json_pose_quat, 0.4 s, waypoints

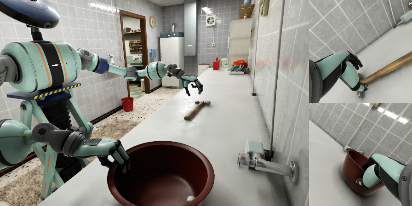R 639 -262 984, 45 16 -88, 83 29 48, 0, tips 16 36 123, 21 51 125, 4 49 122, -12 49 121. L 661 499 1011, 26 1 -96, -96 3 -26, 54, tips 15 -12 125, 24 -82 126, 6 -81 125, -10 -40 66. Camera 904 -585 1305, -42 86 -30, 90 42 -5
{"right": {"position": [0.639, -0.262, 0.984], "rotation": [0.142, 0.560, 0.791, 0.203], "gripper": 0.000, "thumb": [0.016, 0.036, 0.123], "index": [0.021, 0.051, 0.125], "middle": [0.004, 0.049, 0.122], "ring": [-0.012, 0.049, 0.121]}, "left": {"position": [0.661, 0.499, 1.011], "rotation": [0.098, -0.692, 0.709, -0.090], "gripper": 0.054, "thumb": [0.015, -0.012, 0.125], "index": [0.024, -0.082, 0.126], "middle": [0.006, -0.081, 0.125], "ring": [-0.010, -0.040, 0.066]}}

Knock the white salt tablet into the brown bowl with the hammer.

{"right": {"rotation": [0.145, 0.560, 0.791, 0.199], "thumb": [0.016, 0.035, 0.123], "index": [0.021, 0.052, 0.125], "ring": [-0.012, 0.050, 0.121]}, "left": {"position": [0.636, 0.485, 1.037], "rotation": [0.119, -0.686, 0.708, -0.119], "gripper": 0.055, "thumb": [0.015, -0.012, 0.124], "middle": [0.006, -0.082, 0.125]}}
